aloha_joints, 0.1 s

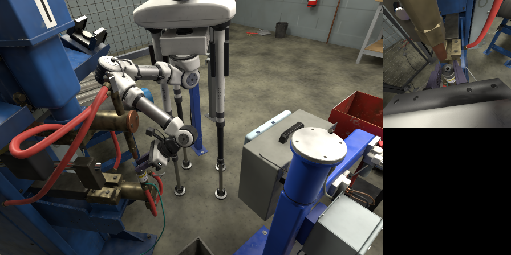R joints 47 114 -110 124 -107 112 150, 667 -120 942, 15 -82 -54, -98 -19 1, 28. Torso joints 615. Camera 1179 194 1542, -77 -15 -62, -14 99 -7
[0.828, 1.993, -1.912, 2.168, -1.861, 1.947, 2.620, 0.26, 0.615]

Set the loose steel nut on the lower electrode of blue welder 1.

[0.819, 1.998, -1.899, 2.170, -1.843, 1.959, 2.625, 0.26, 0.615]
